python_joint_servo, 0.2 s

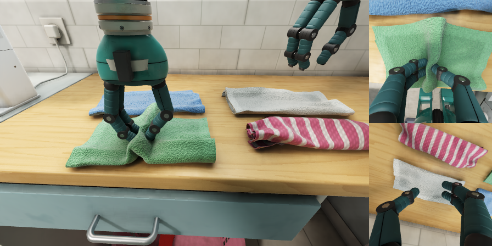R joints 93 64 -78 91 97 -85 -63, 514 -243 1004, 6 0 -100, -33 94 -2, 45, tips 0 -31 145, 12 31 147, -12 31 147. L joints 119 38 -120 104 -69 49 -16, 413 68 904, 1 1 -100, 0 -100 -1, 6, tips 0 9 146, 12 -13 147, -12 -14 147. Torso joints 485. Base. Head 0 33. Camera 197 0 1062, 84 0 -54, 0 -100 0
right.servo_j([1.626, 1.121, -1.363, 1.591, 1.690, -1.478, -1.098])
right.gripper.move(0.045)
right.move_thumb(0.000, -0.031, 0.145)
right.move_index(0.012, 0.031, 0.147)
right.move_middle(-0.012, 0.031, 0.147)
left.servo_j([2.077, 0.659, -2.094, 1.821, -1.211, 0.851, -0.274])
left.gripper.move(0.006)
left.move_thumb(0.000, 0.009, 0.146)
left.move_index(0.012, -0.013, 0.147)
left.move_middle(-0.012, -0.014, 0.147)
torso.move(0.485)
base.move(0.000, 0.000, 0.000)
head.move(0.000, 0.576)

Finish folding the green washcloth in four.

right.servo_j([1.627, 1.122, -1.363, 1.592, 1.690, -1.478, -1.097])
right.move_index(0.012, 0.030, 0.146)
left.servo_j([2.092, 0.677, -2.083, 1.830, -1.196, 0.870, -0.285])
left.gripper.move(0.000)
left.move_thumb(0.000, -0.005, 0.139)
left.move_index(0.012, -0.002, 0.143)
left.move_middle(-0.012, -0.002, 0.143)
